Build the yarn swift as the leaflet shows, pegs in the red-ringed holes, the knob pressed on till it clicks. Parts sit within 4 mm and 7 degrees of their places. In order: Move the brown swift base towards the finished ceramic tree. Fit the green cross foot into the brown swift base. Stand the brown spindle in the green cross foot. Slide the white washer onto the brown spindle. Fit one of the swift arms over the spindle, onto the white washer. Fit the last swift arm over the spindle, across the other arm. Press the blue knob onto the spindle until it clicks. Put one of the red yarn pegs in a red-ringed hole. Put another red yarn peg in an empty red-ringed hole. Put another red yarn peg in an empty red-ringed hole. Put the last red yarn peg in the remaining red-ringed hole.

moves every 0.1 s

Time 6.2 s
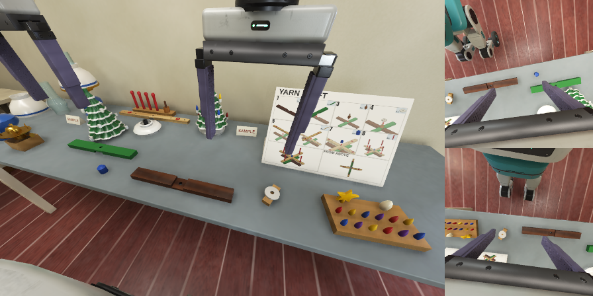C539 R511540306500600500405500531128e571487263 L408533335500600500405500531128e390483264 E518539

hold
R500498500 L500498500
R500494500e500494500 L500494500e500494500
R500488500e500487500 L500488500e500487500
R500482500e500481500 L500482500e500482500
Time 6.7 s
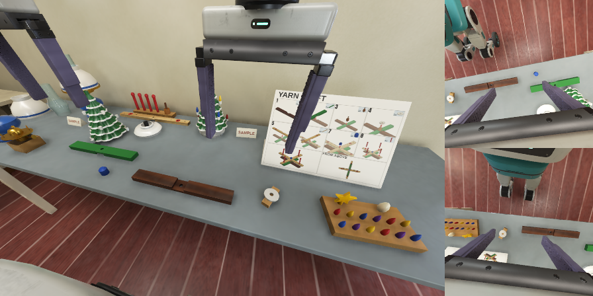C539 R511540306500600500405500531128e571487263 L408533335500600500405500531128e390483264 E518539

R500477500e499479500 L500478500e501479500
R500474500e499478500 L500475500e502478501
R500476500e499479500 L500475500e501478501
R500479500e500479500 L500478500e500479500
R500480500e500479500 L500480500e500479500
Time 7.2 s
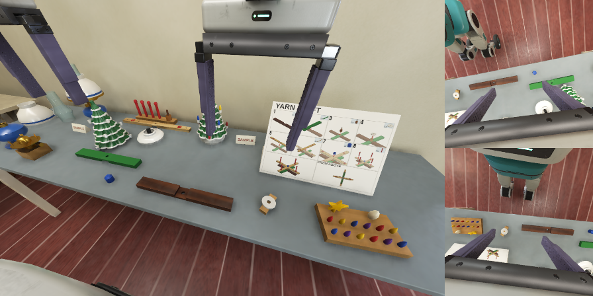C539 R511538306500600500405500531128e571488263 L408531335500600500405500531128e391484264 E518539

R500479500e500479500 L500480500e500479500
R500479500e500479500 L500479500e500479500
R500479500e500479500 L500479500e500479500
R500480500e500479500 L500479500e500479500
R500480500e500479500 L500480500e499480500
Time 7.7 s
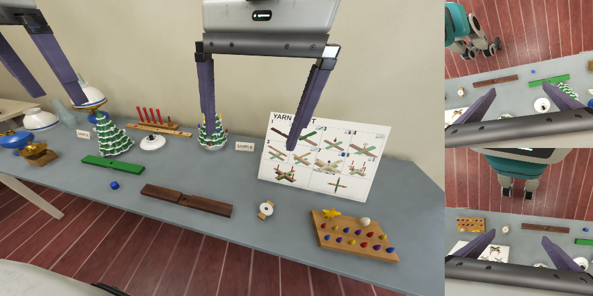C539 R511538306500600500405500531128e571487263 L408531335500600500405500531128e391483264 E518539

R500480500e500479500 L500480500e500480500
R500480500e500480500 L500480500e500480500
R500481500e500480500 L500481500e500480500
R500481500e500480500 L500481500e499480500
R500482500e501480501 L500482500e499480500
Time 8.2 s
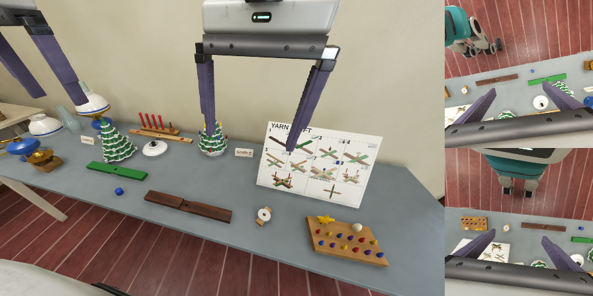C539 R511539306500600500405500531128e571487263 L408532335500600500405500531128e391483264 E518539

R500486500e502481501 L500486500e498481499
R500492500e501488501 L500492500e498488499
R500497500
hold
hold
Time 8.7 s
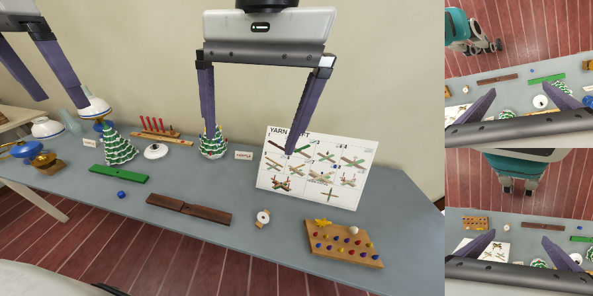C539 R511540306500600500405500531128e571487263 L408533335500600500405500531128e390483264 E518539

hold
hold
E495500
E477501
E448503
E414506
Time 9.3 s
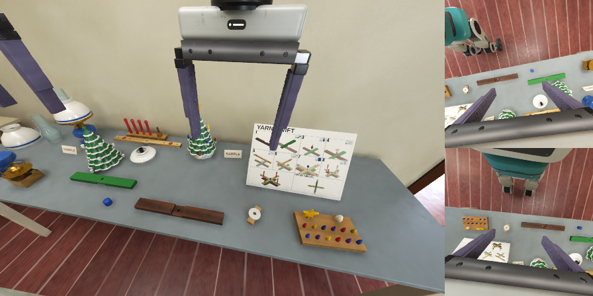C539 R501540307500600500402500519128e567487272 L396533322500600500402500519128e387483250 E511539

E384508
E364509
E356509
E362508
E379507
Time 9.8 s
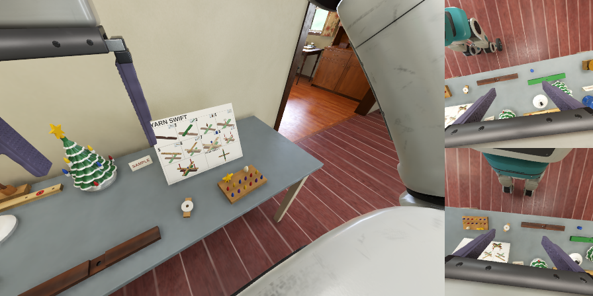C542 R455539293500600500410500456128e528486305 L362532241500600500410500455128e398482178 E473542

E408506
E443504
hold
hold
hold
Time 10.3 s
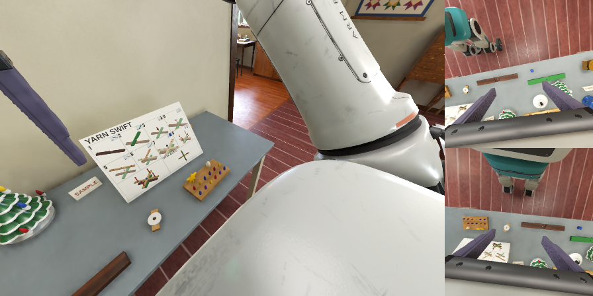C543 R437539275500600500430500429128e503486310 L366532196500600500430500429128e421482148 E454543

hold
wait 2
R507500505500508500500 L510507505
R514500510500516500460 L520515511
R518499513500519500460 L530522517e503507487
R518499513500519500460 L536527520e500511486
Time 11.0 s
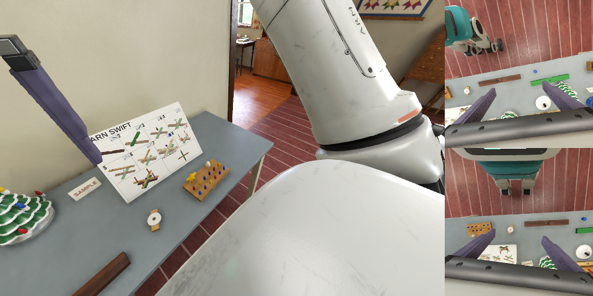C543 R442539279500600500418500443128e508484313 L374538200500600500430500429128e422483145 E454543

R517500513500519499500 L537530521
R516500513500519499460 L538530522
R517500513500519500471 L539530522e497504497
R517500512500518500500 L539529522e492507498
R515500511500517500500 L535528520
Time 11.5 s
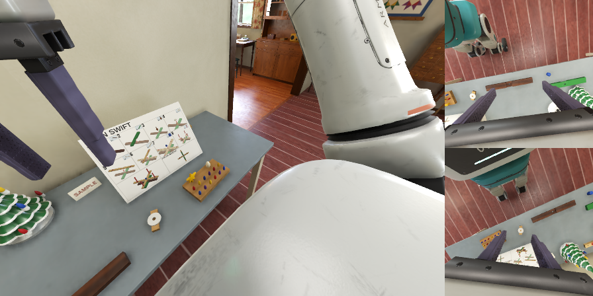C543 R452539286500600500403500476068e519482318 L395554212499600499430499429128e422486142 E454543

R513500510500515499500 L531525517
R508500507500509499500 L524518514
R503500502 L517512510e495500504
L508506505e494504501
hold
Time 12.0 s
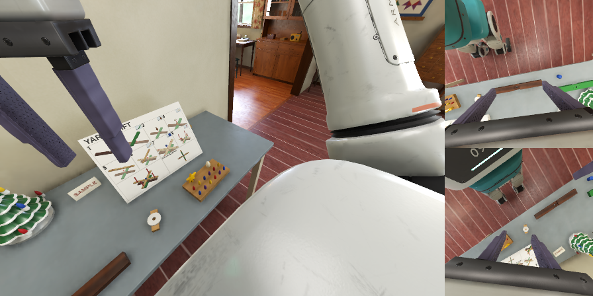C543 R455539288500600500400500490068e523481320 L406563218500600499430499429128e420485145 E454543

hold
L500500500
hold
B500500504
B501500511
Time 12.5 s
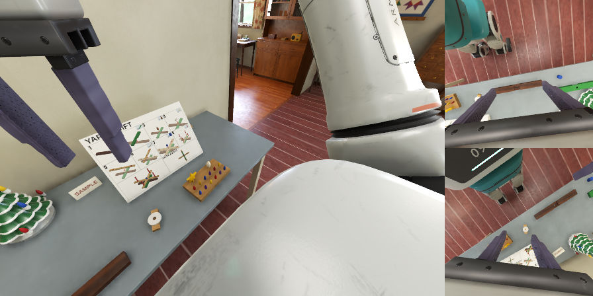C543 R455539288500600500401500490068e523481319 L406563218500600500430500429128e419485146 E454543

B502500520
B502500528
L499500499 B502500536
B503500543
R499499499 B504500550
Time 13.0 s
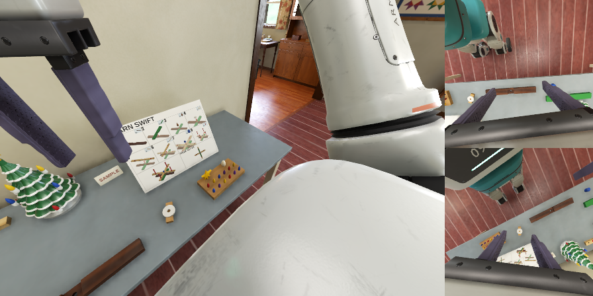C543 R455539288500600500401500490068e522481320 L406563218500600500430500429128e420486145 E454543

B504500557
B504500562
B505501567
B505501572
L500500499 B505500576
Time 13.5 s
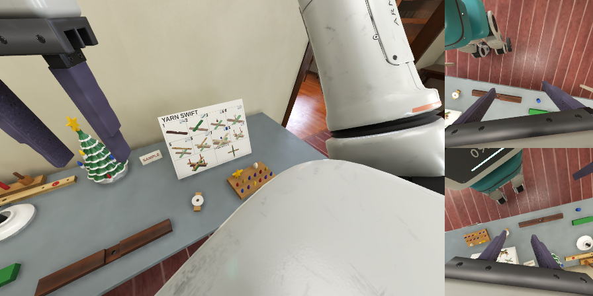C543 R455539288501600500401501490068e525481319 L406563218500600500430500429128e418486147 E454543

B506500578
B506500580
B506501582
B506501583
R500500499 B506501582
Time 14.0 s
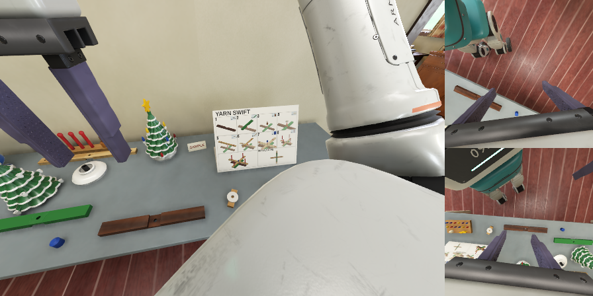C543 R455539288501600500401501490068e526481319 L406563218500600500430500429128e418486147 E454543

L500500500 B505500581
B505500579
B505500576
B506500572
B505500568
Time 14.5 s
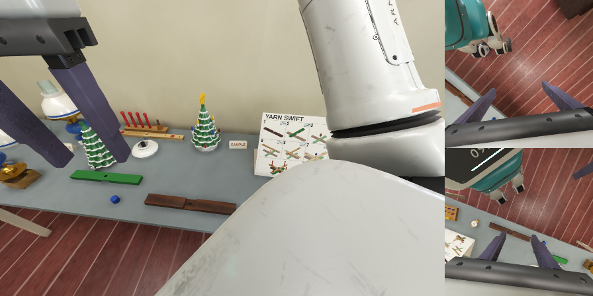C543 R455539288501600500401501490068e525481319 L406563218500600500430500429128e418486147 E454543

B505501563
B504501557
R500500500 L500500500 B503500551
Re503497498 L500500501 B503500544
B503500537
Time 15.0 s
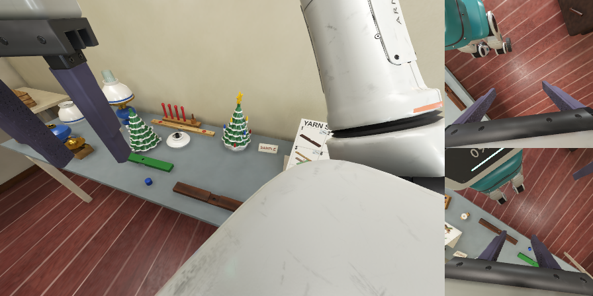C543 R455539288501600500401501490068e524481319 L406563218500600500430500429128e419486146 E454543

B502500530
R500500501 B501500522
B501500513
L501500501
hold
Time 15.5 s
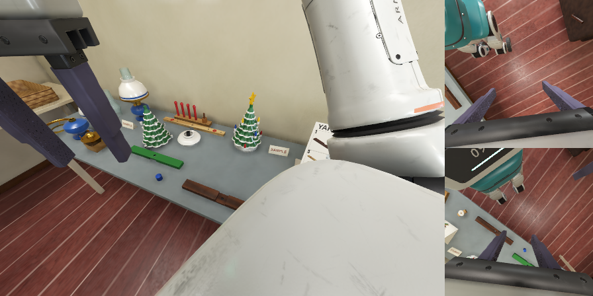C543 R455539288501600500401501490068e523481319 L406563218500600500430500429128e420485145 E454543

hold
hold
hold
hold
R506511504500506500500
R512523509500513500500
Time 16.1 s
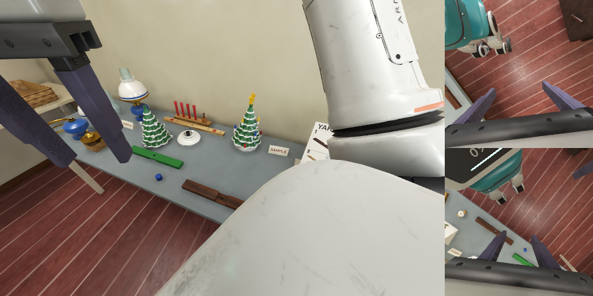C543 R455539289500600500400500491068e524481320 L406564218500600500430500429128e420485145 E454543

R516529512500517500500
R517531512500519500500
R517532512500519500500e518503509
R517532512500519500500
R517532513500519500500
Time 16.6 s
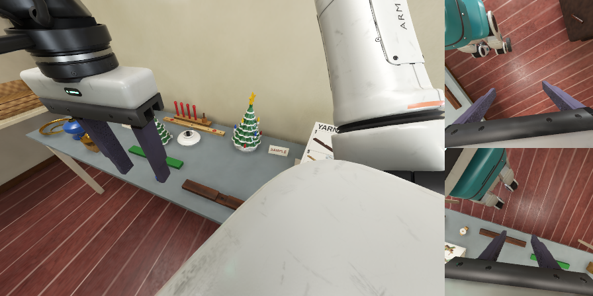C543 R465558295500600500404500528068e533484326 L406564218500600500430500429128e420485145 E454543

R517532513500519500500
R517532513500519500500
R517532512500519500500e513505505
R517532512500519500500e511504504
R517532512500518500500
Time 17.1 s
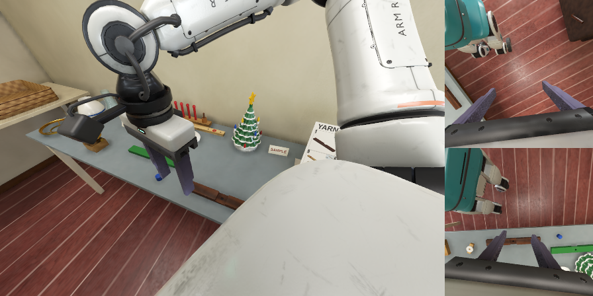C543 R474575302500600500420500560068e541487330 L406563218500600500430500429128e420485145 E454543

R517532513500518500500
R517532513500519500500e510519514
R517532513501519500500e511528520
R517532513501519500500e512532520
R517532512500519500500e513532517
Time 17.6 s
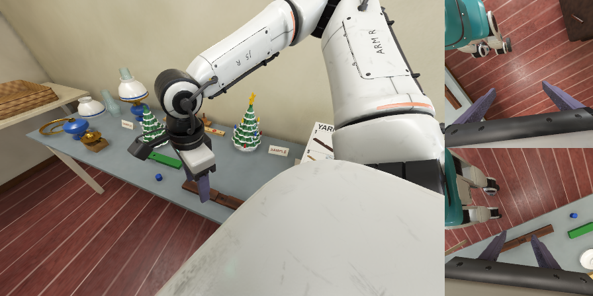C543 R484593309500600500446500584068e547499338 L406564218500600500430500429128e420485145 E454543

R517532512500519500500e515535516
R516532513500519500500e517537515
R517532513500519500500e518537511
R517532513501519500500e518537508
R517532512501519500500e521537506
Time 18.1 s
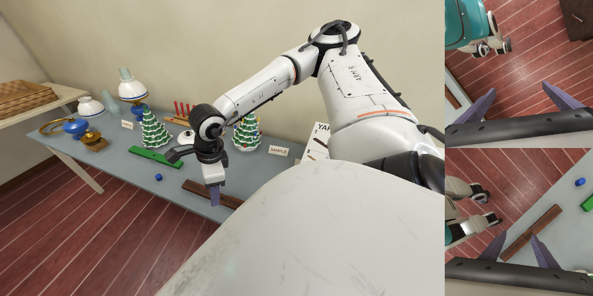C543 R493611316500600500480500598068e557518345 L406564218500600500430500429128e420485145 E454543

R517532512500519500500e519532502
R517532513500519500500e519528499
R517532513500518500500e521525498
R516532512500518500500e519524497
R517532512501519500500e516520496
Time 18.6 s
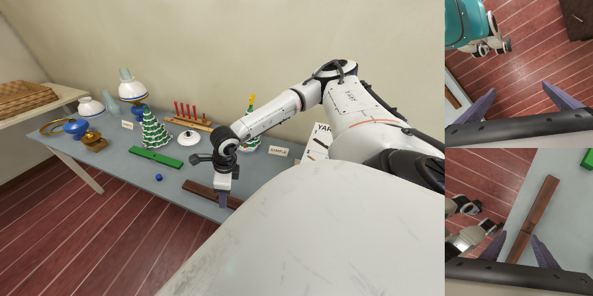C543 R502629323500600499516501599068e568534345 L406564218500600500430500429128e419485145 E454543

R516531512501518500500
R513525511500515500500
R510519508500512500500
R506511504
hold
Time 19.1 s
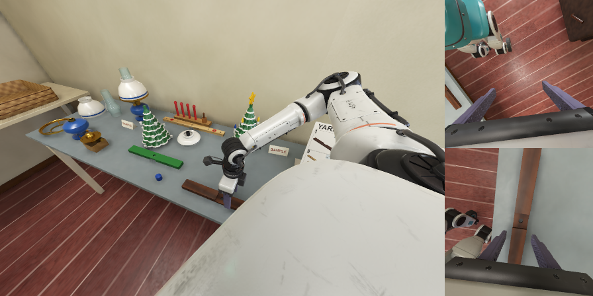C543 R509641327500600500540500592068e573539344 L406563218500600500430500429128e420485145 E454543

hold
hold
hold
R499509500500501500500
R499518500
R499520500
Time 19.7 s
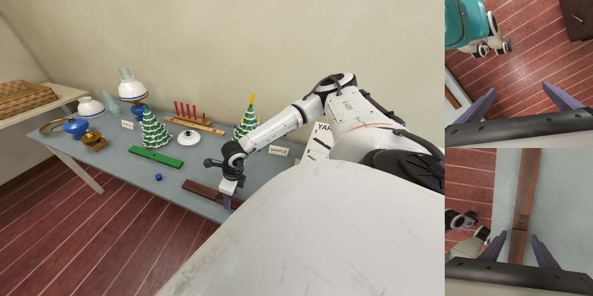C543 R508645328500600500540500592068e571540344 L406563218500600500430500429128e420485145 E454543

R499516500
R500509500
hold
hold
R500500500500500500460
R500500500500500500460
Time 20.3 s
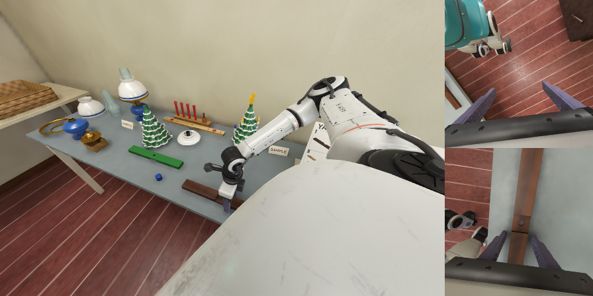C543 R508649328500600500540500592068e569542345 L406563218500600500430500429128e420485145 E454543

R500500500500500500460
hold
R500500500500500500460
R500500500500500500490
R500500500500500500490
R500500500500500500490
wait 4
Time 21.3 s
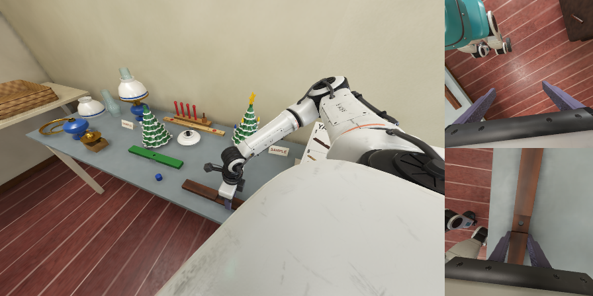C543 R508649328500600500540500592044e569542345 L406563218500600500430500429128e420485145 E454543

R500488501
R499477505500499500500
R494475520500498501500
R491481536500496501500
R489489546500496500500
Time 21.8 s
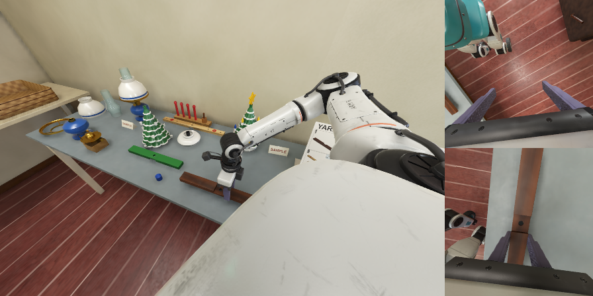C543 R506640336500600499537501593044e573539344 L406563218500600500430500429128e420485145 E454543

R488496550501496500500
R487499551501496501500
R488500550501496501500
R488500550501496500500
R488501550501495500500e476500506
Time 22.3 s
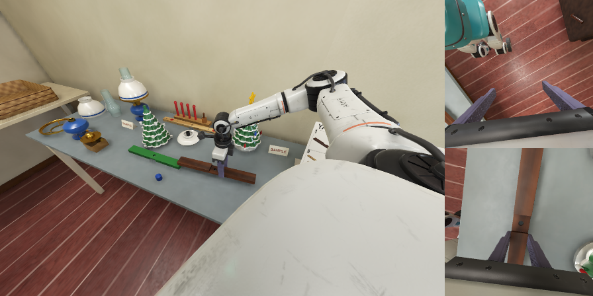C543 R501640360500600499530501595044e565539346 L406563218500600500430500429128e420485145 E454543

R488502551501495501500e475501505
R489504550501496501500
R490510542501496500500
R493517532502497500500
R496518518502498500500
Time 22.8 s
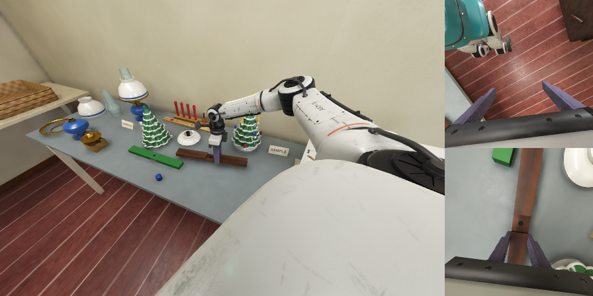C543 R494645386501600499522501598044e549544348 L406564218500600500430500429128e420485145 E454543

R499514506
R500509501
R501504500
R500501500500500501500
hold
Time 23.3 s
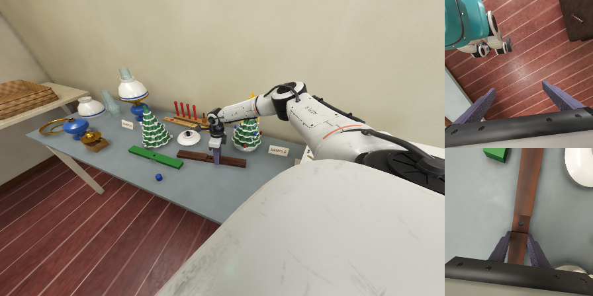C543 R494650388500600500521500598044e547547348 L406564218500600500430500429128e420485145 E454543

R500500500
hold
R500500500500500500520
hold
hold
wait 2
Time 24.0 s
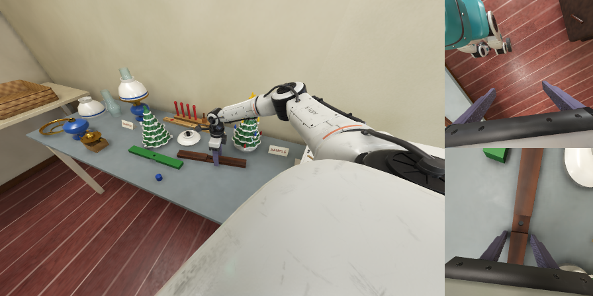C543 R494650388500600500521500598064e547547348 L406564218500600500430500429128e420485145 E454543

hold
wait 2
R498489498500502500500
R494477495500505500504
R485473488500508500500
R478477482500510500500
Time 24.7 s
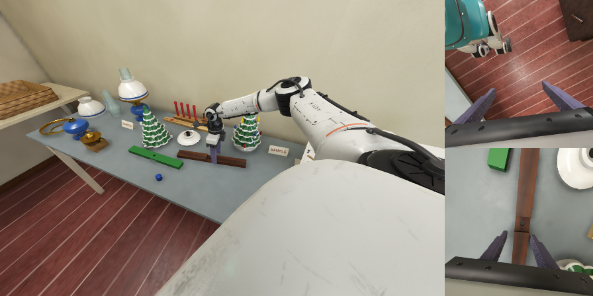C543 R491642386500600500528500596064e548543349 L406564218500600500430500429128e420485145 E454543

R479483483500509500500
R485489488500507500500
R492495493
hold
hold
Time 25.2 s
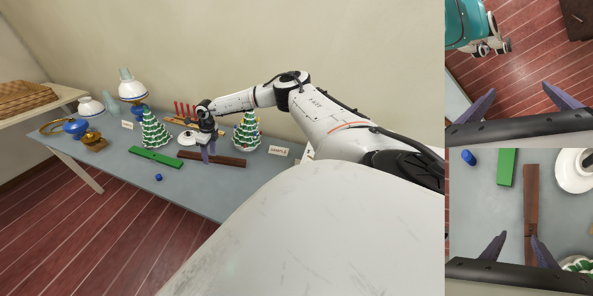C543 R484636380500600500538500593068e546540349 L406564218500600500430500429128e420485145 E454543

hold
B504500502
B515500508
B529500517
B543501526
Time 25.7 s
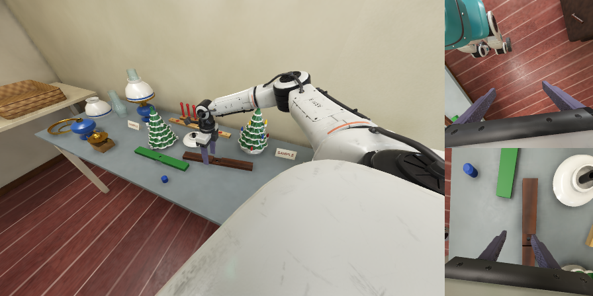C543 R484636380500600500538500593068e549540347 L406564218500600500430500429128e420485145 E454543

R498502501 L498501501 B553502531
B557502533
R499500500 B556502533
B550501529
B539501523
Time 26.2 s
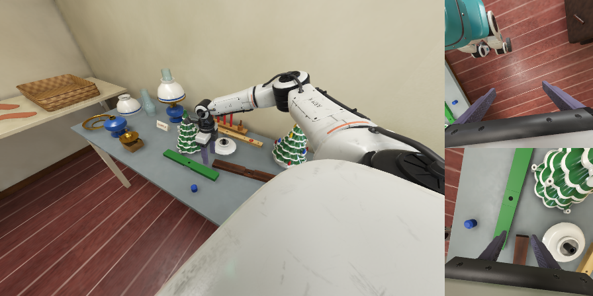C543 R484637380500600500538500593068e549540347 L406564218500600500430500429128e421485144 E454543

B525500515
R502499499 B510500507
L502499499
hold
hold
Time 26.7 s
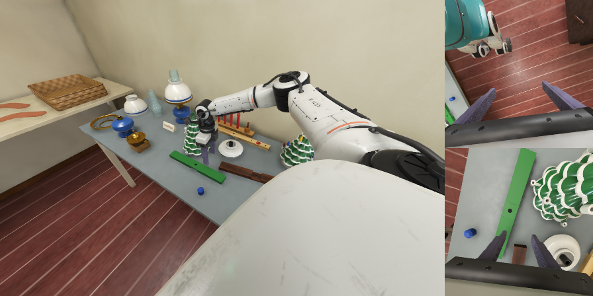C543 R484637380500600500538500593068e545540349 L406564218500600500430500429128e419485145 E454543

hold
hold
hold
R493503495500503500500
R486506490500507500500
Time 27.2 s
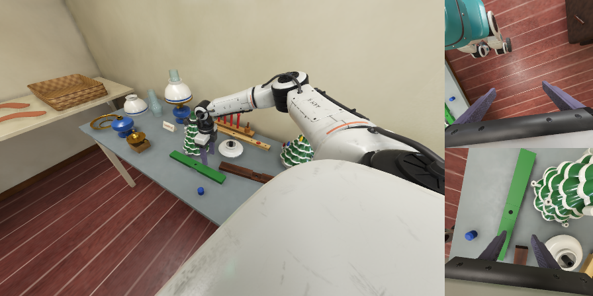C543 R482638379500600500541500591068e545540349 L406564218500600500430500429128e420485145 E454543

R482507486500509500500
R481507486500510500500
R484506488500508500500
R489505492500506500500
R494503496
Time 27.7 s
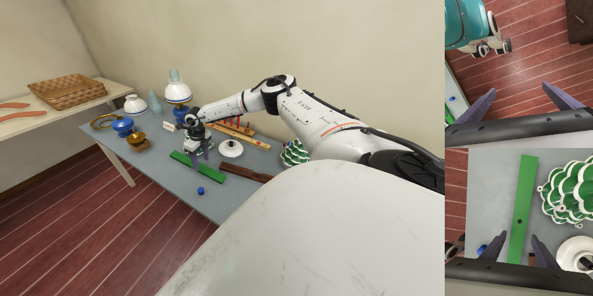C543 R474641373500600500553500585068e538542348 L406564218500600500430500429128e420485145 E454543

hold
hold
hold
R500510499
R499520498
R500523498
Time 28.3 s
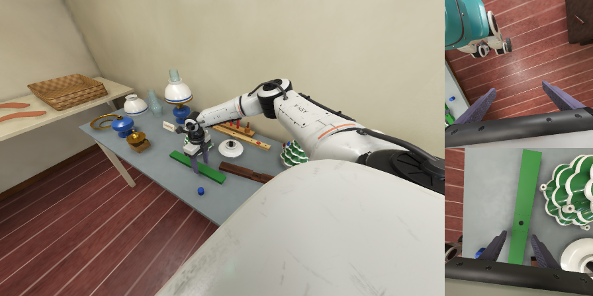C543 R474645372500600500553500585068e536544348 L406564218500600500430500429128e420485145 E454543

R500518500
R501511500
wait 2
R500500500500500500460
R500500500500500500460
R500500500500500500460
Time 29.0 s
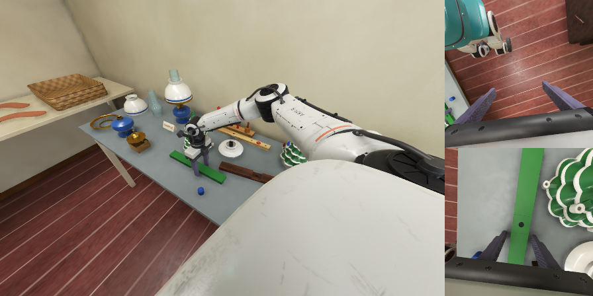C543 R474650372500600500553500585068e535547348 L406564218500600500430500429128e420485145 E454543

hold
hold
R500500500500500500460
R500500499500500500490
R500500500500500500490
R500500500500500500490
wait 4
